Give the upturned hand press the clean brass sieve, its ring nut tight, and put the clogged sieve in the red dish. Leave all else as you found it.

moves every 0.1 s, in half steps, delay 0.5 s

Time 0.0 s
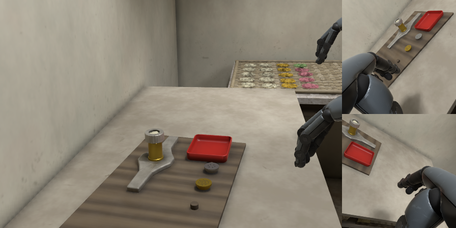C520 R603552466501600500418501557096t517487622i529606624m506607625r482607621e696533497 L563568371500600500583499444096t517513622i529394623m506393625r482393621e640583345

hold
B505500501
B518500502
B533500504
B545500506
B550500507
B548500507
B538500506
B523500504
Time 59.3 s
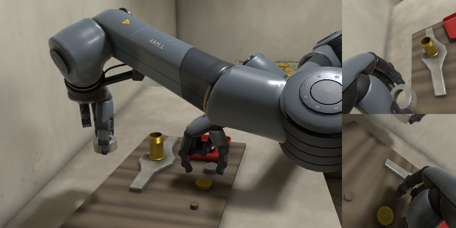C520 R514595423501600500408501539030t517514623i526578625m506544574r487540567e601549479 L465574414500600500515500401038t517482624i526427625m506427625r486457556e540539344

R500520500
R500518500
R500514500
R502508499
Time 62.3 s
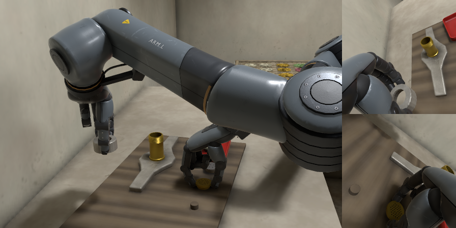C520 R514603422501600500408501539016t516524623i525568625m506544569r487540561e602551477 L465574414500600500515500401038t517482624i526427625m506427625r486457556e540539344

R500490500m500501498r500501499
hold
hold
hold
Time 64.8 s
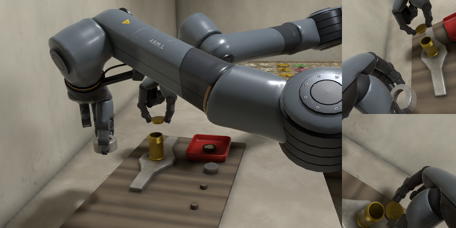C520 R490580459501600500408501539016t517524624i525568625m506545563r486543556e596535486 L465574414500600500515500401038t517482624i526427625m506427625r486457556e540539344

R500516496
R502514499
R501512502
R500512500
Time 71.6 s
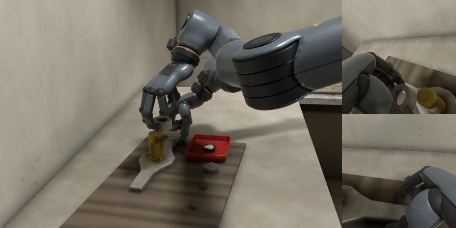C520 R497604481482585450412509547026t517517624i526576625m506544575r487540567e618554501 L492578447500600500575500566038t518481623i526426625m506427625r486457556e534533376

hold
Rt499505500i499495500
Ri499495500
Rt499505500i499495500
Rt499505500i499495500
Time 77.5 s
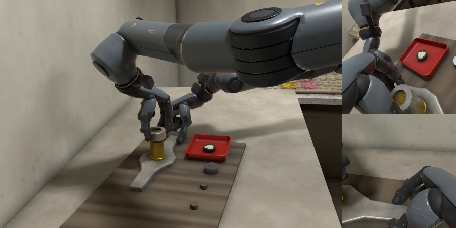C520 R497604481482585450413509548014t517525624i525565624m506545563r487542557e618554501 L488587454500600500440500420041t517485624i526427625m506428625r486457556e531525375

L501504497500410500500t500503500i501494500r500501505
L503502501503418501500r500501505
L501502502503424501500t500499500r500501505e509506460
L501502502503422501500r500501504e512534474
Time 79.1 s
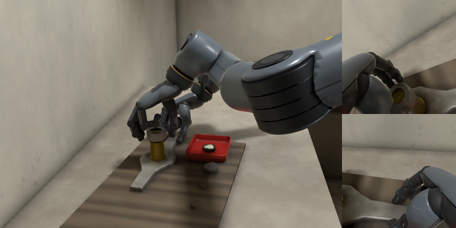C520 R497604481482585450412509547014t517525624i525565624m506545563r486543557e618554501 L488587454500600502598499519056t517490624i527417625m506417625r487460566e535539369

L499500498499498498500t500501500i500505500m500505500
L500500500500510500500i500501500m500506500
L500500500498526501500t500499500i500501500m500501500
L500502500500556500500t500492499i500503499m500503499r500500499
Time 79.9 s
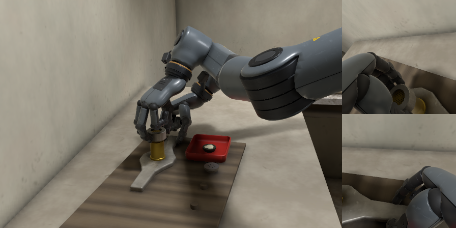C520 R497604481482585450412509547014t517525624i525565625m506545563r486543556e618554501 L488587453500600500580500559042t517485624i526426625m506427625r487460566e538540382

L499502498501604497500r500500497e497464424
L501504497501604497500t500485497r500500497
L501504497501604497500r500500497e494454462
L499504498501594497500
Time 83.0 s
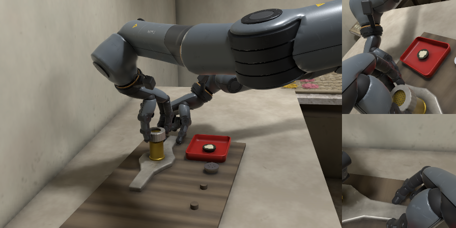C520 R497604481482585450412509547014t518524624i525565625m506545563r486543556e618554501 L488587454500600500448500415043t516485623i526426625m506426624r486457556e531525369

L501502502501420502500t500499500r500500504e513534472
L498500501501418504500
L498500501501410502500
L498500501501402502500r500500501
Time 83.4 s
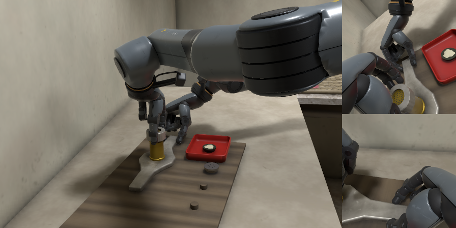C520 R497604481482585450412509547014t518524624i525565625m506545563r486543556e618554501 L488587454500600499506499400056t517491623i527418625m506418624r487459561e532522354

L498502501499396503500
L498500501499394503500
L498500501499396503500
L498500501499396503500t500498500i500501500m500501500e508524595
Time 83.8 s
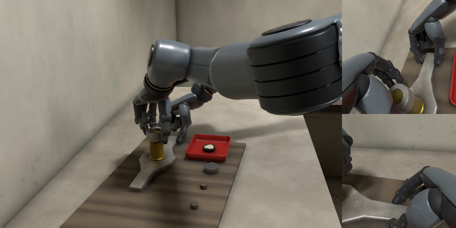C520 R497604481482585450412509547014t518524624i525565625m506545563r486543556e618554501 L488587454501600500563499422056t517490623i527417625m506417624r487460566e534529351

L498500501496396501500t500495500i500505500m500505500
L500500500496396501500t500495500
L502500499498428501500t500495500i500505500m500505500
L502500499497468499500t500496500i500505500m500505500
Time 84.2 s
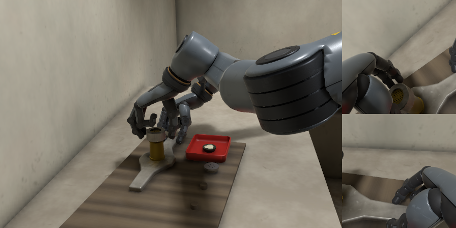C520 R497604481482585450412509547014t518524624i525565625m506545563r486543556e618554501 L488587454501600501599499489056t517490623i527417625m506417624r487460567e535538364

L499502496497490499500t500496500i500505500m500500501
L499502498t500496500i500501500m500499500
L502500499498510501500t500501500i500499500
L502500499498528501500t500496500i500503500m500504499e489494470
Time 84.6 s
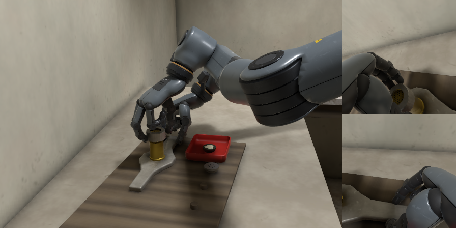C520 R497604481482585450412509547014t518524624i525565625m506545563r486543556e618554501 L488587454500600501580499560048t517486623i526421625m506421624r487460567e539541384

Rt503526492 L499502498499556498500t500490499i499507499m500507499r500500497
L499502498499586498500t501485497i499509498m500509498
L499502498500600500500r500500497e484482401
L500504500499604498500t501484497i499509499m500508498r500500497
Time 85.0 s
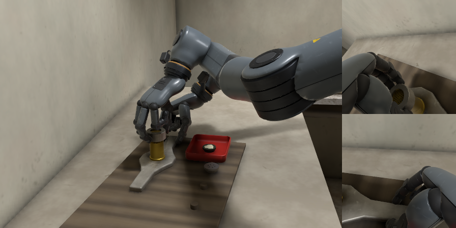C520 R497604481482585450412509547014t518524624i525565625m506545563r486543556e618554501 L488587454500600500575500566043t517482624i526424625m506422625r487460567e539541385

L500502500499606498500i499508499r500500497
L500502500501606497500r500500497e497466422
L500504500501606497500r500500497
L500504500501604497500e494452462
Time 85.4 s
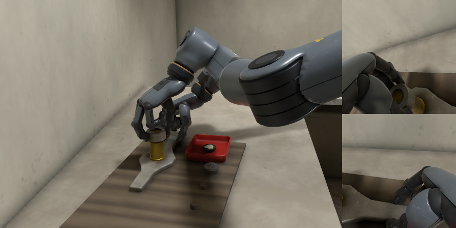C520 R497604481482585450412509547014t517525624i525565625m506545563r486543556e618554501 L488587454500600500598500522038t517481623i526426624m506425624r487460564e535538368

L499504498501598497500r500499497
L499504498501586497500
L497504499499580498500
L498502501499580498500r500499499
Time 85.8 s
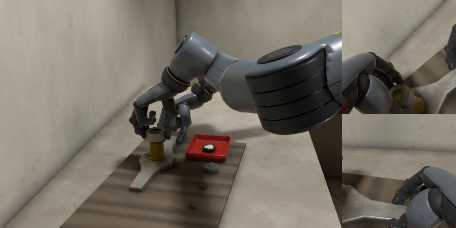C520 R497604481482585450412509547014t517525624i525565625m506545563r486543556e618554501 L488587454500600499583500444038t517481623i526427625m506426624r487460561e534531352

L498502501499580498500
L499500503499586498500
L497500503499596498500
L500498504501584497500
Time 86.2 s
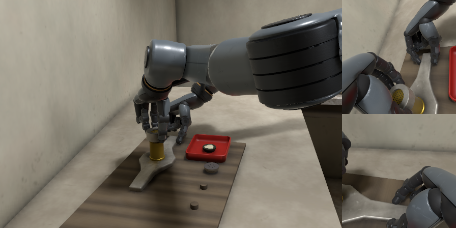C520 R497604481482585450412509547014t517525624i525565625m506545563r486543556e618554501 L488587453499600500527500404038t517481623i526427625m506426624r487459557e532523352

L501498504501544497500
L503498503
hold
Lt499489498i500505499m500504499r500499499
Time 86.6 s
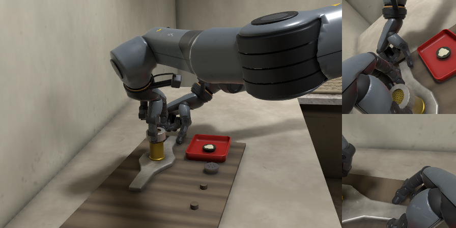C520 R497604481482585450412509547014t517525624i525565625m506545563r486543556e618554501 L488587453499600500464499407038t517481624i526427625m506426624r487458557e531526367

Lt500494499i500503500m500502500
Lt500499500i500501500m500501500r500501500
Lt500501500i500499500m500499500r500501501
L501500502500498500500t500501500i500498500m500498500
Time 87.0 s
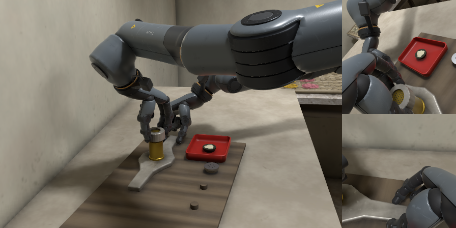C520 R497604481482585450412509547014t517525624i525565625m506545563r486543556e618554501 L488588453500600501439500421038t517481624i526427625m506426624r487458557e531526375

L501500502500490500500t500501500i500497500m500497500
L500502500499476498500t500501500i500497500m500497500e497494469
L499504498497454499500t500506500i501492500m500493500r500501503
L499502498498426501500r500501505
L499502498501412502500t500504500r500501505
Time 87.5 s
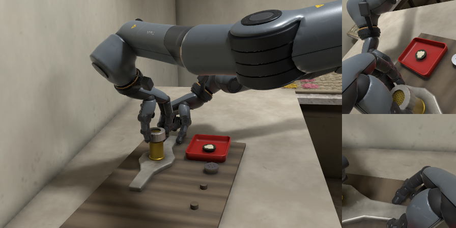C520 R497604481482585450412509547014t517524624i525565625m506545563r486543556e618554501 L488587454500600501440500420042t517484624i526426625m506425624r487458557e531526375

L501502497501414502500r500501506
L502502499501420502500t500499500r500501505
L501502502503422501500e512520464
L501502502503420501500r500500502
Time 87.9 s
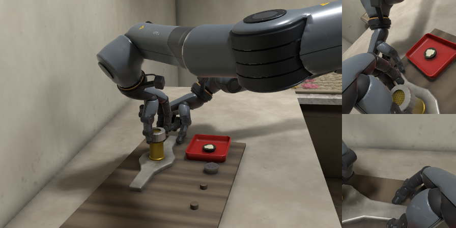C520 R497604481482585450412509547014t517524624i525565625m506545563r486543556e618554501 L488588454500600499471499404054t517489624i527419625m506419624r487459560e531524363

L500502500501414502500
L498500501501406502500
L496498501501398502500
L496498501499396503500
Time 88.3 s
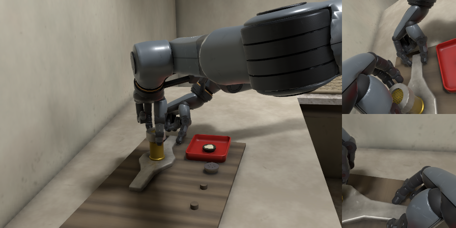C520 R497604481482585450412509547014t517525624i525565625m506545563r486543556e618554501 L488588454500600499533499406056t517490624i527417625m506417624r487460566e533524351

L498500501499396503500
L498500501499396503500
L498498501497396503500t499497500i500503500m500503500
L498498501496396501500t499495500i500505500m500505500e515514608
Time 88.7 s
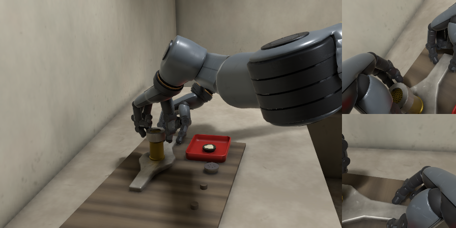C520 R497604481482585450412509547014t517525624i525565625m506545563r486543556e618554501 L488588454501600500586499450056t517489624i527417625m506417624r487460567e534532353

L500498500496404501500
L502498499496444501500t500496500i500505500m500505500
L502500499498480501500t500496500i500505500m500505500
Lt500496500i500505500m500499500
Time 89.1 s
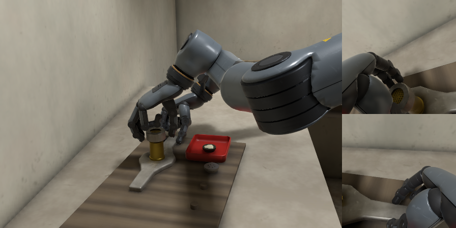C520 R497604481482585450412509547014t517525624i525565625m506545563r486543556e618554501 L488588454500600501597499526055t517489624i527418625m506418624r487460567e536539371

L499500498t500496500i500499500m500499500
L500500500497516499500t500499500i500501500m500501500
L500500500497538499500t501494499i500504499m500505499r500500499
L499502498500568500500t501488498i499508499m500508499r500500497e482492430
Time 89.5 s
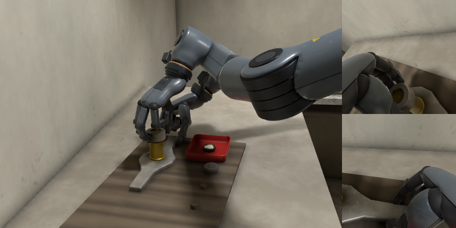C520 R497604481482585450412509547014t517525624i525565625m506545563r486543556e618554501 L488588454500600501575500566044t517484624i526423625m506423625r487460567e539541385

L499502498502594499500t501485497i499508499m500508498
L499502498499602498500r500500497
L500502500499604498500t500484497i499508499m500508498r500500497e491474407
L500502500501606497500r500500497
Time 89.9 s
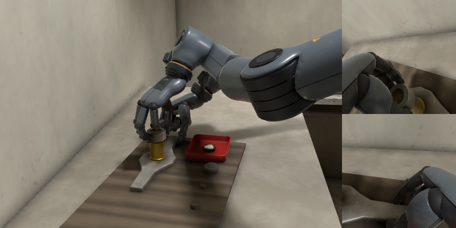C520 R497604481482585450412509547014t517525624i525565625m506545563r486543556e618554501 L488588454500600499583500556041t517482624i526424625m506424625r487460567e538540381

L499502498501606497500r500500497
L499504498501606497500t501484497r500500497e496458450
L499504498501602497500e490446474
L499504498499592498500r500499498
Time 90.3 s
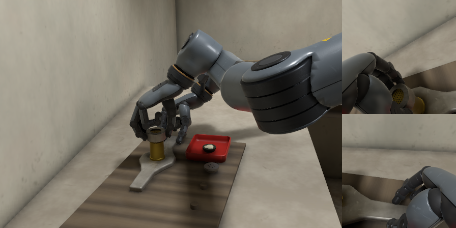C520 R497604481482585450412509547014t517525624i525565625m506545563r486543556e618554501 L488587454500600499599500484038t517481624i526426625m506426624r487460563e535536361

L497504499499582498500
L497502499501578497500
L498502501499580498500r500499499
L498500501499582498500
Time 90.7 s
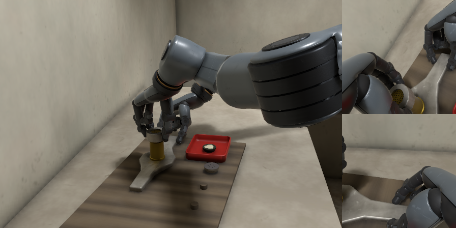C520 R497604481482585450412509547014t517525624i525565625m506545563r486543556e618554501 L488587454500600499556500417038t517481624i526427625m506426624r487460559e534527350

L497500503499590498500
L497500503499598498500r500499499
L501498504501568497500
L503498503499528498500
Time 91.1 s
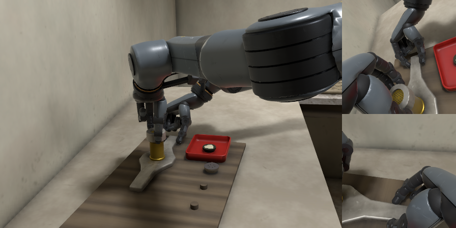C520 R497604481482585450412509547014t517525624i525565625m506545563r486543556e618554501 L488588453499600500499500400038t517481624i526427625m506426624r487459558e532524355

hold
hold
L501498504499498498500t500486498i500506499m500506499
Lt500494499i500502499m500502499
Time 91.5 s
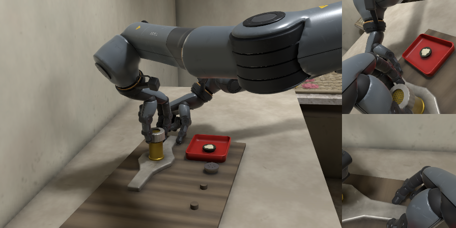C520 R497604481482585450412509547014t518524624i525565625m506545563r486543556e618554501 L487588453499600501441500419038t517481624i526427625m506426624r486458557e531526374

L501498502500498500500t500501500i500499500m500499500
L501500502500494500500
L501500502500482500500t500501500i500498500m500498500e497498475
L500502500500466500500t500501500i500497500m500497500
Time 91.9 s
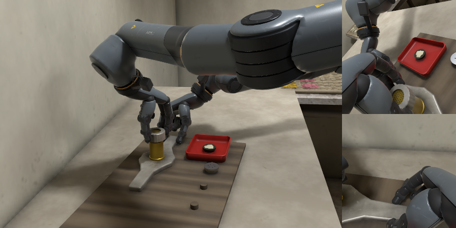C520 R497604481482585450412509547014t517524624i525565625m506545563r486543556e618554501 L488588453500600500439500421038t517481624i526427625m506426624r486457557e532525375

L499502498500438500500t500503500i501495500m500495500r500500501
L499502498498414501500t500506499i501492500m500493500r500501505e501486410
L501502497501412502500
L502502499501418502500t500503500r500501505
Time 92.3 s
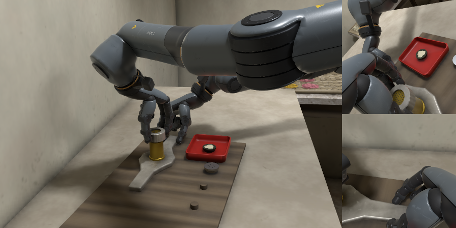C520 R497604481482585450412509547014t517524624i525565625m506545563r486543556e618554501 L488588454500600500445500417043t517485624i526426625m506425624r486457557e531525373

L503504501500420500500i500499500r500501505e510506458
L501502502503420501500r500501505e513534472
L498500501503418503500t500499500
L498500501501410502500
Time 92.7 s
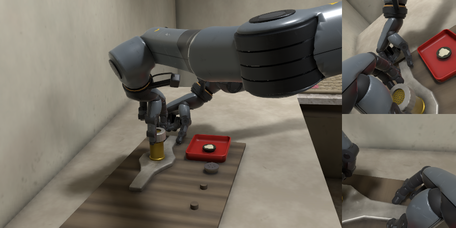C520 R497604481482585450412509547014t517525624i525565625m506545563r486543556e618554501 L487588454500600499498499400055t517489623i527418625m506418624r487458560e531523356

L496500501499402503500
L496500501499396503500
L498498501499396503500
Rt504525493i498473488 L498500501499396503500
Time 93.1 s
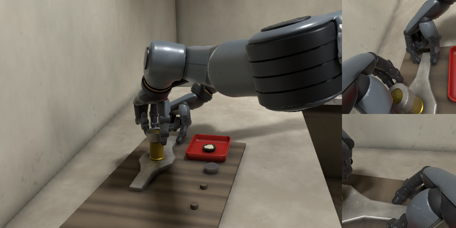C520 R497604481482585450412509547014t517525624i525565625m506545563r486543556e618554501 L488588454501600500556499417056t517490624i527417625m506417624r487459566e534527350

L498500501499394503500t500499500i500501500m500501500
L498498501497396503500t500495500i500505500m500505500e513516604
L498496501496398501500
L500498500498426501500t500495500i500505500m500505500
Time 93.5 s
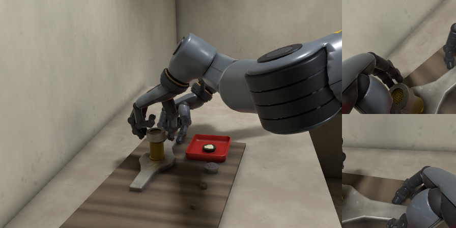C520 R497604481482585450412509547014t517525624i525565625m506545563r486543556e618554501 L488588454501600501598499479056t517489624i527417625m506417624r487459566e535536359

L502500499498466501500t500496500i500505500m500505500
Lt500496500i500505500m500505500
L501500497497498499500t500496500i500505500m500499500
L502502499497510499500t500501500i500501500m500501500
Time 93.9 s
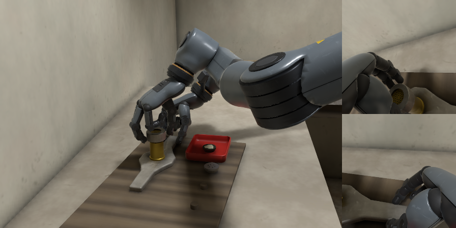C520 R497604481482585450412509547014t517524624i525564624m506545563r486543556e618554501 L487588454500600501584499555049t517486624i526421625m506421624r487459566e538540380

L500502500498528501500t500494499i500502499m500503499r500500499
L499502498500556500500t501489498i500505499m500507499r500500497e484494440
L499502498499586498500t501484497i499507499m500508498
L499502498499600498500r500500497
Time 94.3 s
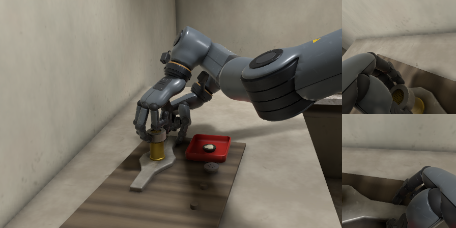C520 R497604481482585450412509547014t517524624i525564624m506545563r486543556e618554501 L488588454500600500574500567042t517483624i526425625m506424625r487459566e539541385

L501502497499604498500t500484497i499508499m500508498r500500497e488474400
L501502497501606497500
L499502498501606497500r500500497
L499502498501604497500r500500497e497462441
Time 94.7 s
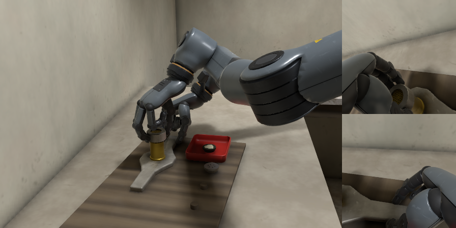C520 R497604481482585450412509547014t517524624i525565624m506545563r486543556e618554501 L488588454500600500595500531039t517481623i526426624m506426624r487459564e536540374

L499502498501604497500
L499502498501598497500r500499497e490446485
L497502499501586497500
L497502499499578498500
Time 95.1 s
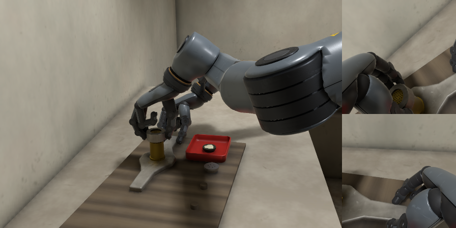C520 R497604481482585450412509547014t517524624i525565624m506545563r486543556e618554501 L488588454500600499588500453038t517481623i526427624m506426624r487459561e535534355

L498502501499580498500r500499499
L496500501499582498500
L496500501501586497500
L497498503499596498500
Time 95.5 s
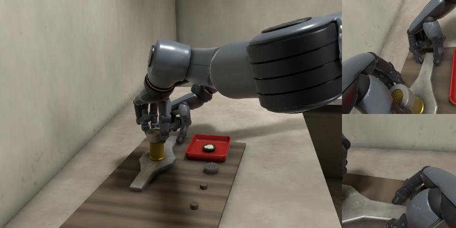C520 R497604481482585450412509547014t517524624i525565624m506545563r486543556e618554501 L488588454500600500534500406038t517481623i526427624m506426624r487459557e533524351

L500498504499584498500
L501498504501544497500
hold
L503498501500502500500
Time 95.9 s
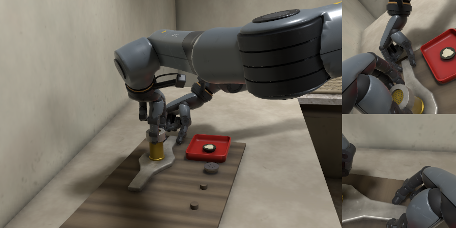C520 R497604481482585450412509547014t517524624i525564624m506545563r486543556e618554501 L488588453499600500473500404038t517481623i526427624m506426624r486458556e531525362

hold
L501498504
Lt500491499i500503500m500504500
Lt500499500i500501500m500501500
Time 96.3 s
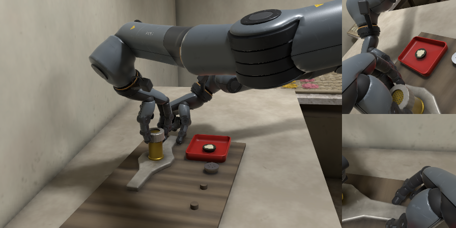C520 R497604481482585450412509547014t518524624i525564624m506545563r486543556e618554501 L487588453500600500439500421038t517482623i526427624m506426624r486458556e532525375

L501498502500498500500t500501500i500499500m500499500
Lt500501500i500498500m500498500
L500500500500490500500t500501500i500497500m500497500
L502500499500476500500t500501500i500497500m500497500
L501502497500454500500t500506500i501492500m500493500r500501503e495496440
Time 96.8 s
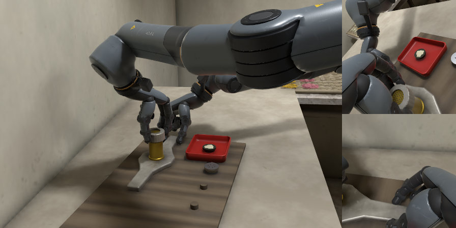C520 R497604481482585450412509547014t518524624i525564624m506545563r486543556e618554501 L488588453500600500439500421039t517482624i526427625m506426625r486458556e532525375

L499504498498426501500r500501505
L499504496498410501500t500504500m500495500r500500506
L501502497502414499500t500501500r500501506
L502502499503420501500t500499500r500501505
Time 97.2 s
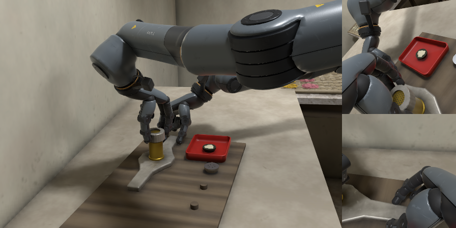C520 R497604481482585450412509547014t518524624i525564624m506545563r486543556e618554501 L488588454500600500444500417045t517486624i526425625m506424625r486458556e531526371

L503502501501422502500r500501504e512520464
L501500502501420502500
L498502501501416502500
L498500501501406502500
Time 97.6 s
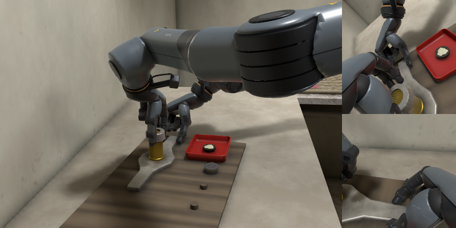C520 R497604481482585450412509547014t518524624i525564624m506545563r486543556e618554501 L487588453500600499497499400056t517490624i527418625m506418625r487458562e532523355

L498500501501398504500
L499500503500394504500
L498500501499394503500
L496498501499396503500
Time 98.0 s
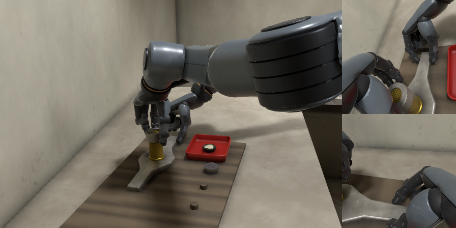C520 R497604481482585450412509547014t518524624i525564624m506545563r486543556e618554501 L488588453501600499554499416056t517489624i527418625m506417625r487460566e534528350

L498498501499396503500t500497500i500503500m500503500
L500498500498394501500t500495500i500505500m500505500e515514608
L500498500496406501500m500505500
Rt502526492 L500498500496442501500t500496500i500505500m500505500
